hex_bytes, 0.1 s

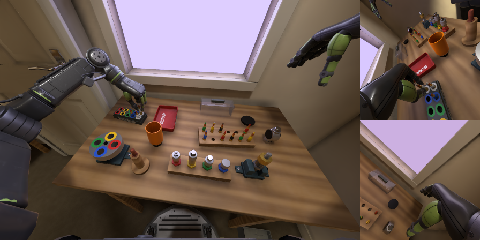R 359 148 337, 0 100 0, 0 0 100, 96, tips 15 -12 123, 21 106 124, 4 106 125, -13 107 122, -28 104 102. L -182 349 413, 2 100 0, -99 2 12, 1, tips 15 -35 124, 16 -57 126, 6 -44 68, -10 -42 61, -21 -40 55. Camera 412, 0 72 70, 100 0 0

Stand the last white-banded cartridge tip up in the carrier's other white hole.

8008008008008008000008008008008008008008008008008008008008008008007FE7F681D800800800FFF800800800800800800800800800800800800800800800
